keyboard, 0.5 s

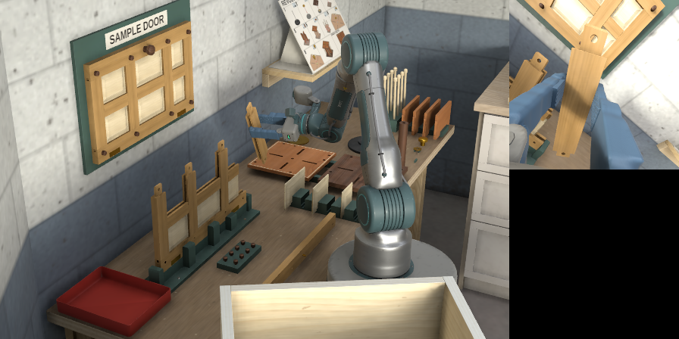R 4 952 2362, -93 6 38, 32 -42 85, 43. Base. Camera 1310, 0 43 90, 100 0 0

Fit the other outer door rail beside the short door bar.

> a29 f69 w45 k18 e6 j12 x9
